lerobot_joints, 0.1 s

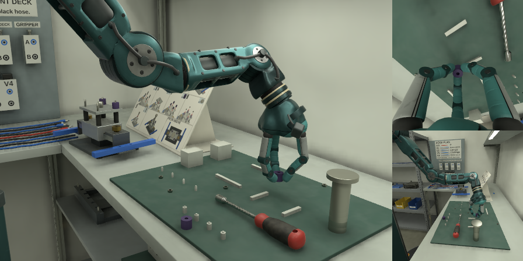R joints 46 32 62 -34 -72 -119, 394 -406 62, 0 1 -100, 21 98 0, 15, tips 0 -15 152, 14 8 152, -14 8 152. Torso joints 810. Base. Camera -393 -400 361, 94 21 -26, 22 -98 0
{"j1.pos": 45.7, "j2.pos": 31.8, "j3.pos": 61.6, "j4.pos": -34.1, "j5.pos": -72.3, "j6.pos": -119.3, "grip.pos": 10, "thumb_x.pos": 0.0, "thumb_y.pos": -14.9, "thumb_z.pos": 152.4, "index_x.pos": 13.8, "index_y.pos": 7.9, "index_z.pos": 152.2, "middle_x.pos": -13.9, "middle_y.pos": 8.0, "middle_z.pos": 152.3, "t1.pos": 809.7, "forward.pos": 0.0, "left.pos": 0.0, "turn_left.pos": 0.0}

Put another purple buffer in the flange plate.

{"j1.pos": 45.7, "j2.pos": 32.3, "j3.pos": 55.6, "j4.pos": -35.3, "j5.pos": -67.7, "j6.pos": -115.9, "grip.pos": 0, "thumb_x.pos": 0.0, "thumb_y.pos": -4.7, "thumb_z.pos": 147.3, "index_x.pos": -0.2, "index_y.pos": 2.0, "index_z.pos": 145.2, "middle_x.pos": 0.9, "middle_y.pos": -0.9, "middle_z.pos": 143.6, "t1.pos": 833.0, "forward.pos": 0.0, "left.pos": 0.0, "turn_left.pos": 0.0}
